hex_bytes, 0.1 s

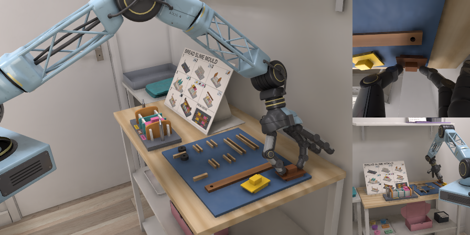R 287 583 848, 14 90 -42, 95 0 32, 41, tips 0 -33 176, 30 125 157, 0 31 178, -30 124 157. Camera 633, -4 42 91, 99 11 0

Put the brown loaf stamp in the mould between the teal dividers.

800800800800800800BDB8008148028008008008007E5800800800800
